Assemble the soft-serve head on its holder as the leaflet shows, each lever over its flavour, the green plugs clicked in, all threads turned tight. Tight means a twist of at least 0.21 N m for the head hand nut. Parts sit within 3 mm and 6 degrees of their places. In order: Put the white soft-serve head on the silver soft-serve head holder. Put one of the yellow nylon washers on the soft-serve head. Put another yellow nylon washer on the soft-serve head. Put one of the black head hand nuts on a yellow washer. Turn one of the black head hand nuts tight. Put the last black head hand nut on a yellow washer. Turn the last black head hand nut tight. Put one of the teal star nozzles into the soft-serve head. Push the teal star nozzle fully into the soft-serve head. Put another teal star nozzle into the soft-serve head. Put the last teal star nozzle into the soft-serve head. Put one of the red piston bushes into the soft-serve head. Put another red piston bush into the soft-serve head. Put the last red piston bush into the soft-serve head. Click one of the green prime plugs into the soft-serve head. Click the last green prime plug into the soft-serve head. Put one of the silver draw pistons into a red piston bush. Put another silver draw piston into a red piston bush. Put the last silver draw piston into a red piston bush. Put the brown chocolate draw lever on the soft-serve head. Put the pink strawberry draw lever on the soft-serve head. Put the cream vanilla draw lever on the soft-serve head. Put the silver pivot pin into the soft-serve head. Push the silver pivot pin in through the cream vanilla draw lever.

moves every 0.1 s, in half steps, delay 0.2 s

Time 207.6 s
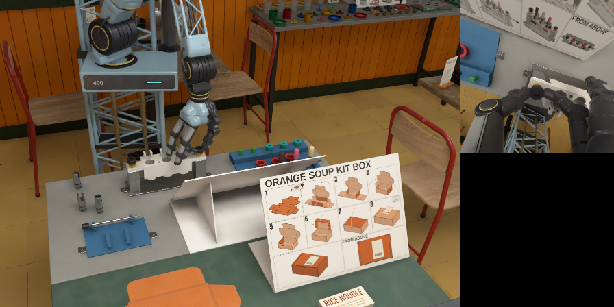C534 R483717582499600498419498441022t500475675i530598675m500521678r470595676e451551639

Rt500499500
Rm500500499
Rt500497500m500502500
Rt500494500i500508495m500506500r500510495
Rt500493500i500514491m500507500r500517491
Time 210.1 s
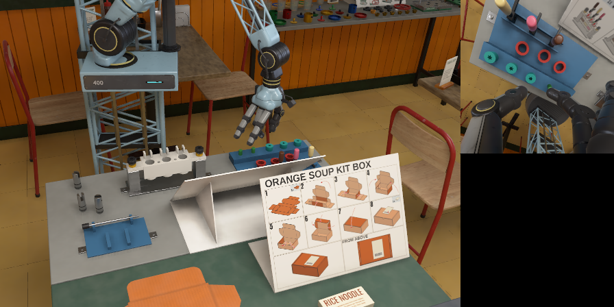C534 R544723619499600500432499427036t500469676i530624657m500528678r470625657e480565658

R500526500
R498512498
hold
hold
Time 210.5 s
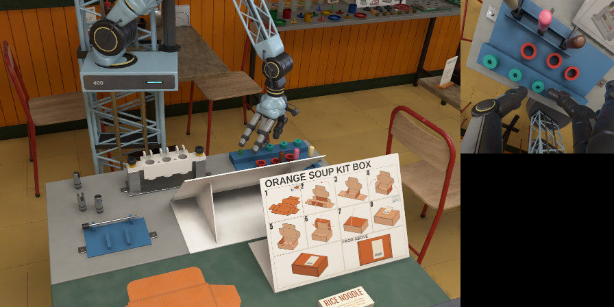C534 R546729620500600500432500427036t500469676i530624657m500528678r470625657e484569657

R498500500
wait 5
R498498498
hold
R498500500
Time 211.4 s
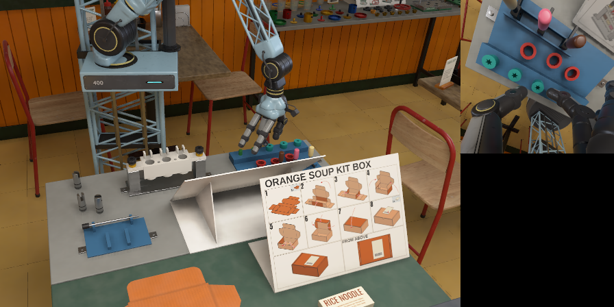C534 R546729620500600500432500427036t500469676i530624657m500528678r470625657e484569656

hold
hold
R498514502
R497530504500498500500
R497536504
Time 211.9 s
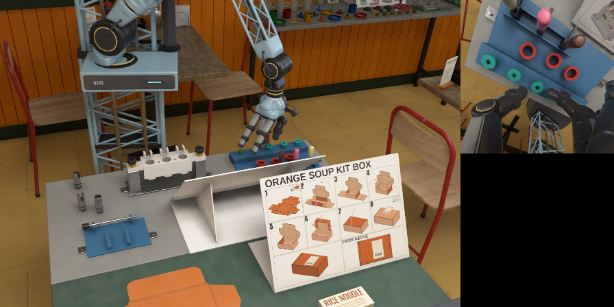C534 R546730620500600500432500427036t500469676i530624657m500528678r470625657e484569656

R498530500
R498518500
hold
Rt500502500m500498500
